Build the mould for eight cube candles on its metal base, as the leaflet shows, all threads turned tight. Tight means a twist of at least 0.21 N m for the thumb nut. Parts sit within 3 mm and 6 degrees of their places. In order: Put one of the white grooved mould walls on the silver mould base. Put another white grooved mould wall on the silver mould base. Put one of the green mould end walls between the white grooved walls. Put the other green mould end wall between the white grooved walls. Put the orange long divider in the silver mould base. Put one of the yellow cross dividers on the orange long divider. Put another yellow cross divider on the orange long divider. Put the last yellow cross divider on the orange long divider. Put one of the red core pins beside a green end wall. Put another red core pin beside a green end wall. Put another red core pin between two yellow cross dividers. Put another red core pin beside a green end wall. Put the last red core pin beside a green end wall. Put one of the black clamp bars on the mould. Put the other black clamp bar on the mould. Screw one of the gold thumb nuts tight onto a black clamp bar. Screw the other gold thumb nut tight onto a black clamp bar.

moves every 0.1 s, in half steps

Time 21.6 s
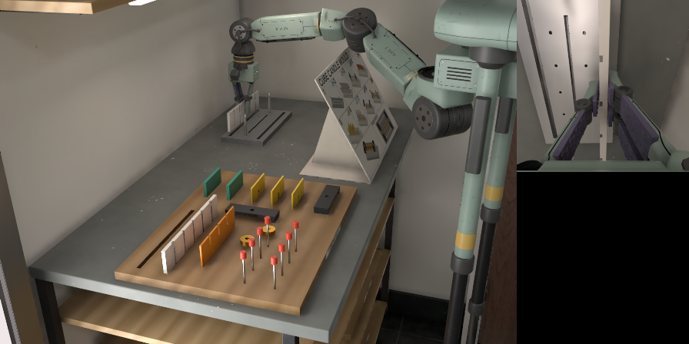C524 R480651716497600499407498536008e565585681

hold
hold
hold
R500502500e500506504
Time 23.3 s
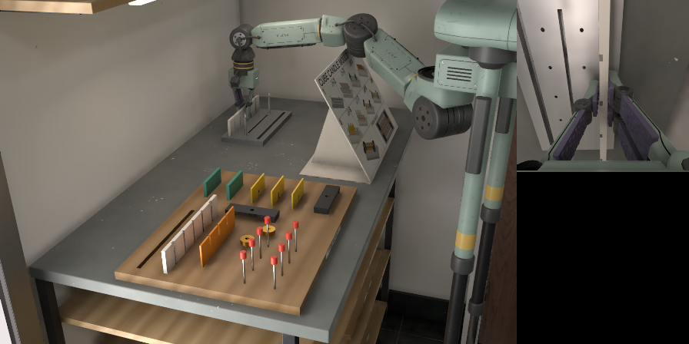C524 R480656716498600500407498536008e566590684

hold
hold
Re493482488
Re488468479
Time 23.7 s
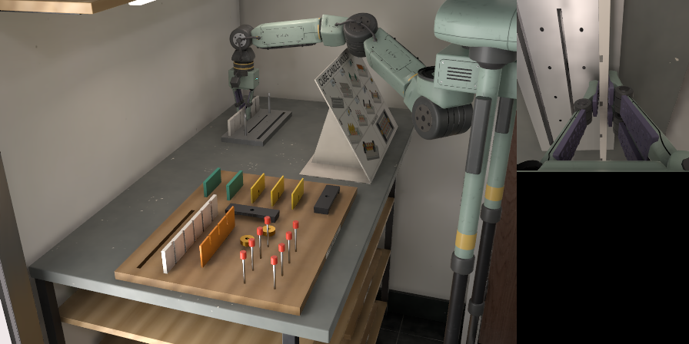C524 R480656716498600501407497536008e565588683

Re486468477
Re484470475
Re484472473
Re484476477
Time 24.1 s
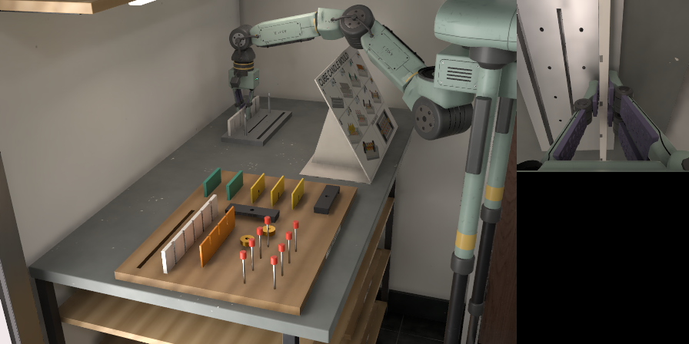C524 R480656716498600501407497536008e562582678

hold
hold
hold
R500502502502500500512
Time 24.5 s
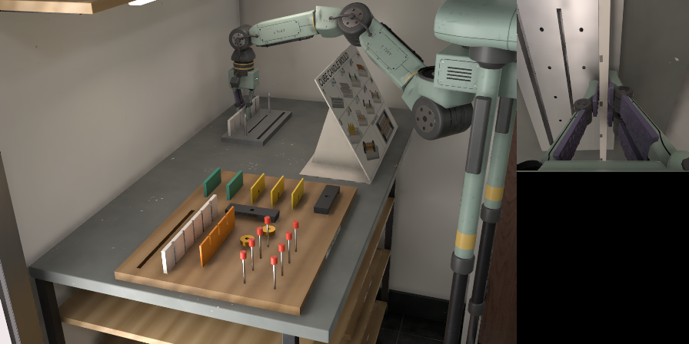C524 R480656716498600501407497536008e561581676

hold
hold
hold
R500498498
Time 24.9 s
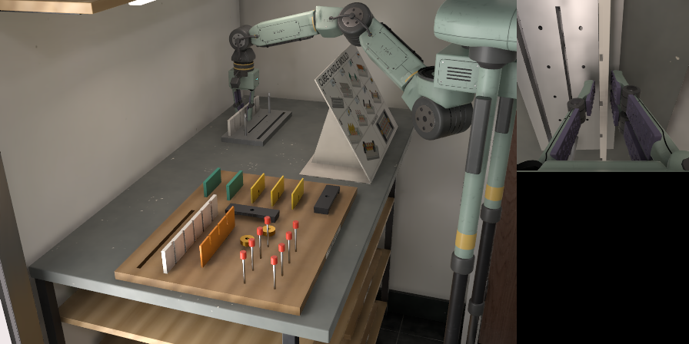C524 R480657717498600502407497536020e561580676

hold
hold
hold
R498498500
R496490496
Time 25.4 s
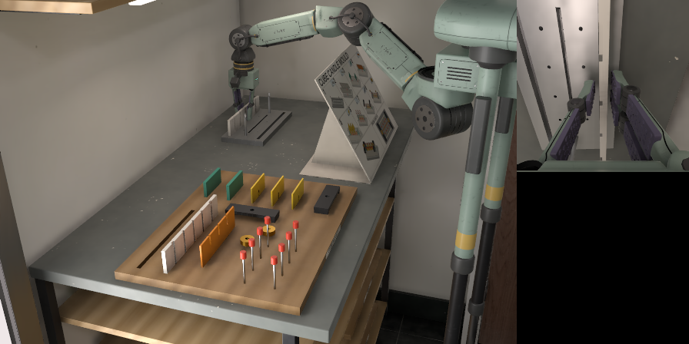C524 R480656717498600502407497536020e561580676

R494474494500498498500e500510506
R492458495500496498500e505516512
R494452500e507518514
R498448504500502500500e509518513
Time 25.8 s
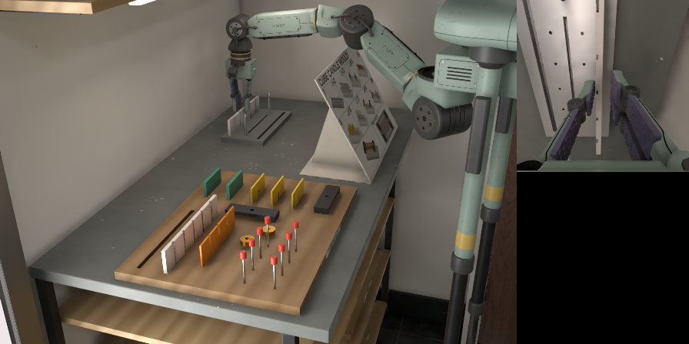C524 R478648716498600502406498534020e562583678

R505454508e509516511
R507468508500502502500e507506510
R502484504e504504506
Re500502502
